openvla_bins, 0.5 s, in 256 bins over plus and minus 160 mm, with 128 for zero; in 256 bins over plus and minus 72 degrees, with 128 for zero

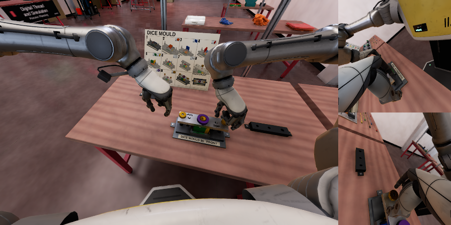R 225 30 453, 0 64 77, 55 64 -53, 37, tips 13 16 134, 16 91 136, 7 47 80, -11 43 71. L -37 -5 415, 0 64 77, -93 -29 25, 23, tips 14 -24 134, 16 -78 136, 7 -47 80, -11 -44 71. Base. Camera 467, 0 -64 -77

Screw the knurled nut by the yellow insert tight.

128 128 128 128 128 128 70 128 131 128 128 121 128 128 128 128 128 128 128 128 128 128 128 128 128 55 128 128 128 128 128 128 128 128 128 128 128 128 128 128 128
